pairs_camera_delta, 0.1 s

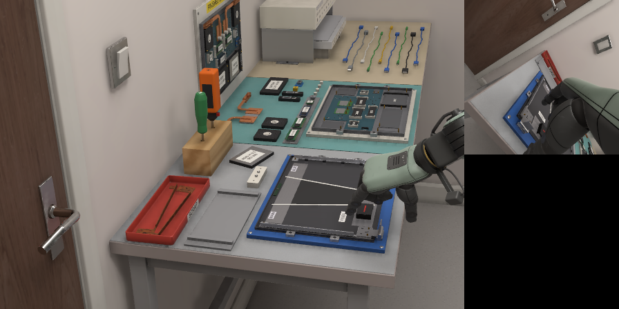R 294 112 1392, 7 64 77, -98 -12 18, 66, tips 19 -1 150, 23 117 151, 7 51 103, -13 49 79. Base. Camera 753, -5 -91 -42

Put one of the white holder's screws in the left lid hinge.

position x=+0 y=+0 z=+0 grip=+15 thumb thumb_x=+1 thumb_y=-12 thumb_z=-3 index index_x=-4 index_y=+8 index_z=-3 middle middle_x=+1 middle_y=+0 middle_z=-11 ring ring_x=+0 ring_y=+0 ring_z=-1 | base forward=+0 left=+0 turn_left=+0.0
